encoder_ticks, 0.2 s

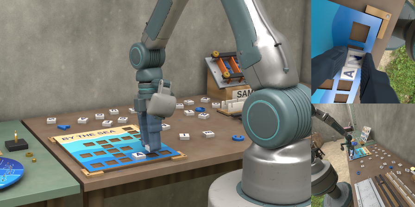R joints 3 24 121 4 44 -81, 436 -8 44, -17 5 -98, -95 24 18, 28. Torso joints 96. Base. Camera -559 899 528, 71 -65 -26, -68 -74 0
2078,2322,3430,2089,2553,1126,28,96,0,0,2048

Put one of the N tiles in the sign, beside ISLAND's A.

2074,2331,3429,2080,2549,1137,0,96,0,0,2048
